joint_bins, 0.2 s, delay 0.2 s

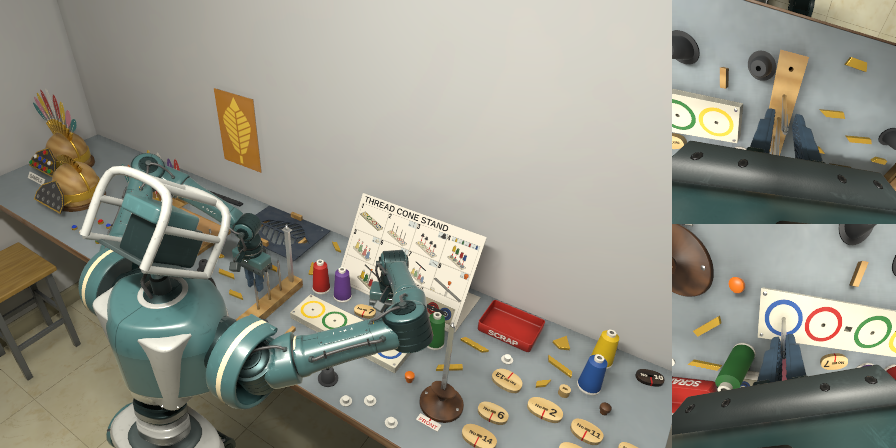R joints 111 49 -121 94 -77 74 -162, 492 -279 127, 1 0 -100, -38 93 0, 7. L joints 121 30 -128 115 -72 61 -109, 396 126 128, 0 0 -100, 0 100 0, 25. Torso joints 410. Base. Camera -440 -798 1204, 65 49 -58, 59 -81 -2

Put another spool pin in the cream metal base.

128 128 128 128 128 128 128 1 128 128 128 129 128 128 128 0 128 128 128 128
